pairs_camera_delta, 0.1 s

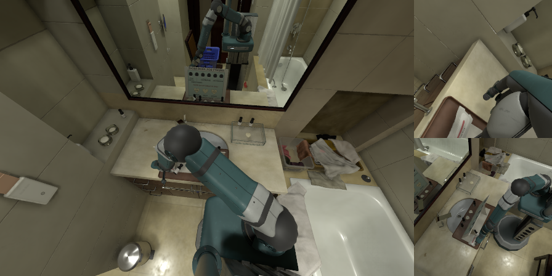R -282 196 878, 12 42 90, -95 -22 23, 56, tips 15 -2 125, 15 96 126, 6 43 75. Base. Head 8 55. Camera 1754, 0 -57 -82

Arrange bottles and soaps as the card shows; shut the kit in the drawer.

position x=+18 y=+6 z=+6 rotation rx=+0.0 ry=+0.3 rz=+0.7 grip=-5 thumb thumb_x=+0 thumb_y=+4 thumb_z=+0 index index_x=+0 index_y=-4 index_z=+0 middle middle_x=+0 middle_y=+0 middle_z=+0 | base forward=+0 left=+0 turn_left=+0.0 | head pan=+0.0 tilt=-0.1
